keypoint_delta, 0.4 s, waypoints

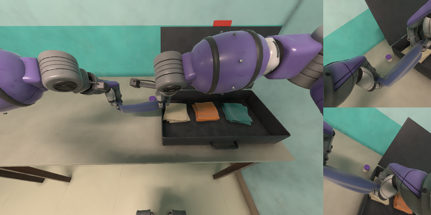R -2 329 307, -7 100 -5, 8 6 99, 1, tips 16 40 123, 21 57 125, 3 55 124, -13 52 122. L -180 329 306, 7 100 -7, -14 -6 -99, 0, tips 14 -38 125, 22 -50 126, 4 -51 124, -12 -47 121. Base. Head 0 49. Camera 519, 0 75 66, 100 0 0

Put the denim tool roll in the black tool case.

R568499509499501501498501492t504529485i499482493m501492496r500500500 L568499509500500499500500499t506464482i498520490m501508496r500500500 B500500500
